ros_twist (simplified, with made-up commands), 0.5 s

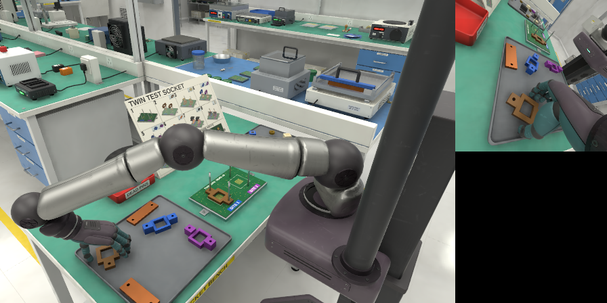R 488 379 18, 0 0 -100, -44 -90 0, 68, tips 15 5 124, 21 88 126, 4 89 125, -13 89 122, -28 91 109. Base. Camera -96 616 680, 52 -67 -53, -79 -62 1

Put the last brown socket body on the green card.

twist: {linear: {x: 0.000, y: 0.000, z: 0.000}, angular: {x: 0.00, y: 0.00, z: 0.00}}
gripper: {position: 0.052}
thumb: {thumb_x: 0.000, thumb_y: 0.015, thumb_z: 0.000}
index: {index_x: 0.000, index_y: -0.012, index_z: 0.000}
middle: {middle_x: 0.000, middle_y: -0.015, middle_z: 0.000}
ring: {ring_x: 0.000, ring_y: -0.015, ring_z: 0.000}
little: {little_x: 0.000, little_y: -0.011, little_z: 0.002}
cmd_vel: {linear: {x: 0.000, y: 0.000}, angular: {z: 0.000}}
